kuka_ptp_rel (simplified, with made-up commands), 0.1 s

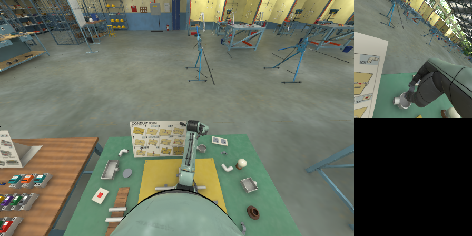R joints 11 18 102 -18 -87 26, 652 -164 160, 1 -1 -100, 74 -67 1, 10, tips 20 36 148, 21 75 150, 9 54 76, -13 52 67. Torso joints 780. Base. Head 0 45. Camera 112 0 891, 71 0 -71, 0 -100 0

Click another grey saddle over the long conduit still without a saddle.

PTP_REL {A1 -1.17, A2 -3.22, A3 4.56, A4 1.35, A5 -0.77, A6 -2.18}
GRIP(0.0)
